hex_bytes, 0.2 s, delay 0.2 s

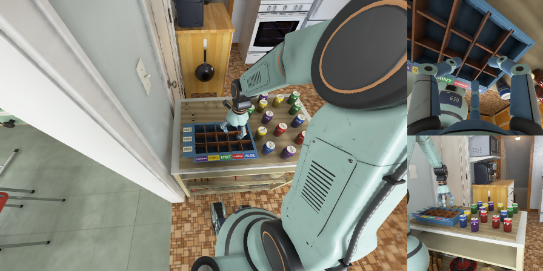R 151 557 378, 5 100 0, 100 -5 5, 56, tips 0 -36 147, 31 18 146, -32 18 147. Base. Head -4 58. Camera 683, 0 85 53, 100 0 0

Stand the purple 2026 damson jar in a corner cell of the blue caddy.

7FF8047F38008008009B4800800800800800800800800800800699805800800
